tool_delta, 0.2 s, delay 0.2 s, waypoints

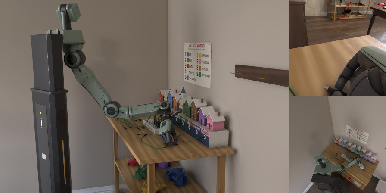R 170 614 1852, 41 88 -24, -50 0 -87, 0, tips 23 41 128, 25 65 130, 8 53 77, -14 50 69. Base. Camera 613, 0 17 99, 100 2 0

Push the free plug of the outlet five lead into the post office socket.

R525473468510497487500t501507497i501492496m500501498r500502498 B500500499
